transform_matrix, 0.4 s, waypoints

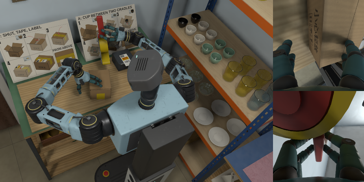R 665 -75 296, 37 90 22, -92 33 22, 15, tips 19 -15 130, 19 16 131, -19 16 130, -19 -15 131. L 469 89 90, -12 -38 -92, -28 -87 40, 112, tips 18 67 131, 19 -66 131, -19 -66 131, -19 67 131. Base. Camera -367 389 1278, 47 -37 -80, -47 -87 12
right matrix: -0.129 -0.919 0.372 0.665 0.281 0.325 0.903 -0.075 -0.951 0.221 0.217 0.296; gripper: 0.015; thumb: 0.019 -0.015 0.130; index: 0.019 0.016 0.131; middle: -0.019 0.016 0.130; ring: -0.019 -0.015 0.131
left matrix: 0.952 -0.281 -0.119 0.469 -0.305 -0.873 -0.381 0.089 0.003 0.399 -0.917 0.090; gripper: 0.112; thumb: 0.018 0.067 0.131; index: 0.019 -0.066 0.131; middle: -0.019 -0.066 0.131; ring: -0.019 0.067 0.131
base: 0.000 0.000 0.000

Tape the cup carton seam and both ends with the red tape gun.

right matrix: -0.185 -0.887 0.423 0.678 0.432 0.313 0.846 -0.055 -0.883 0.339 0.325 0.298; gripper: 0.000; thumb: 0.019 0.011 0.116; index: 0.019 -0.025 0.101; middle: -0.019 -0.023 0.103; ring: -0.019 0.026 0.102
left matrix: 0.952 -0.282 -0.117 0.469 -0.305 -0.883 -0.357 0.091 -0.003 0.375 -0.927 0.084; gripper: 0.101; thumb: 0.019 0.060 0.133; middle: -0.019 -0.067 0.131; ring: -0.019 0.056 0.134
